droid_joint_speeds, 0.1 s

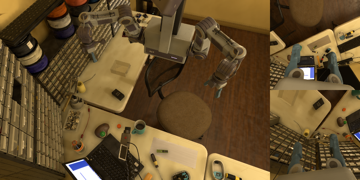R joints 155 -3 -59 86 -73 -66 -126, 340 -389 472, 1 0 -100, 63 78 1, 72. L joints 162 -10 -51 93 -72 -67 161, 337 325 487, 3 -1 -100, 65 76 1, 72. Torso joints 595. Base. Camera 938 154 1282, -48 -22 -85, -37 93 -2

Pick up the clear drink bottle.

[0.00, 0.02, 0.00, -0.02, 0.00, -0.01, 0.00, 0.00, 0.00, -0.01, 0.01, 0.01, 0.00, 0.01, 0.01, 0.00, 0.000, 0.214, -0.041, -0.15]
